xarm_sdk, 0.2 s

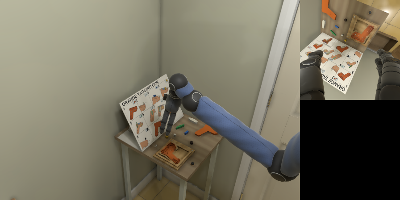R 643 -617 272, 18 -33 -93, 2 94 -33, 152, tips 0 -92 177, 15 90 178, -15 90 178. Base. Camera 372 378 1056, 30 -78 -56, -94 -35 -1
arm.set_servo_cartesian([642.7, -616.7, 272.0, -160.3, 10.3, -177.6])
arm.set_gripper_position(850)
arm.move_thumb(0.0, -91.9, 176.6)
arm.move_index(15.2, 90.4, 178.1)
arm.move_middle(-15.2, 90.4, 178.1)
base.move(0.0, 0.0, 0.0)

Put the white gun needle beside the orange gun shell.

arm.set_servo_cartesian([595.5, -655.4, 258.1, -166.0, 12.5, -183.7])
arm.move_thumb(0.0, -91.7, 176.7)
arm.move_index(15.2, 90.1, 178.2)
arm.move_middle(-15.2, 90.1, 178.2)
